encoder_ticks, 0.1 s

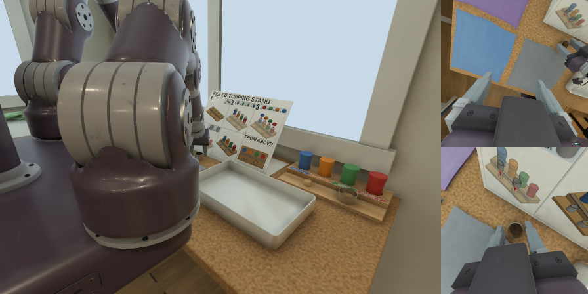R joints -45 54 44 31 -4 21 7, 506 249 36, 37 33 -87, 67 -74 0, 46. L joints 40 26 -12 117 3 43 -32, 361 433 246, 8 2 -100, 18 -98 0, 94. Torso joints 715. Base. Camera -31 -401 393, 67 65 -37, 70 -71 2
1536,2662,2550,2402,2000,2286,2125,46,2507,2347,1916,3385,2087,2542,1679,94,715,0,0,2048

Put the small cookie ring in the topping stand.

1536,2708,2524,2378,2001,2287,2123,46,2507,2347,1916,3385,2087,2542,1678,94,715,0,0,2048
